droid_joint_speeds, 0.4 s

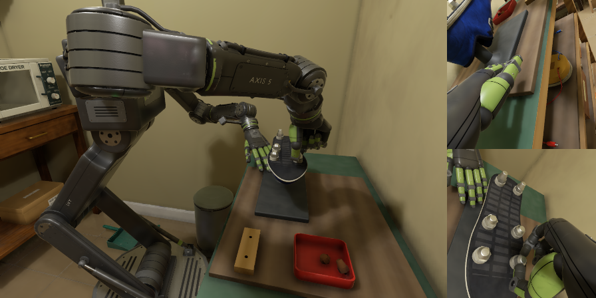R joints 104 57 -111 93 117 -48 -34, 516 -234 154, 0 0 -100, 51 86 0, 4, tips 18 33 106, 18 61 108, 6 44 65, -10 41 58, -21 41 52. L joints 30 30 -44 104 64 -62 -29, 431 38 -4, 5 -15 -99, -31 94 -16, 28, tips 56 -104 74, 26 -141 101, 5 -153 102, -18 -145 97, -40 -123 85. Torso joints 396. Base. Camera 364 -771 400, -5 92 -38, 100 5 -2

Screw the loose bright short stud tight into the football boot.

[0.33, 0.04, -0.39, 0.53, -1.39, 0.25, 2.38, 1.00, -0.002, -0.005, 0.004, 0.000, 0.004, 0.002, 0.000, 0.003, -0.007, -0.002, 0.003, -0.004, 0.000, 0.000, -0.003, -0.01, 0.00, 0.00, -0.01, 0.00, 0.01, -0.01, 0.86, 0.000, 0.000, 0.000, 0.000, 0.000, 0.000, 0.000, 0.000, 0.000, 0.000, 0.000, 0.000, 0.000, 0.000, 0.000, 0.004, 0.000, 0.000, 0.000]
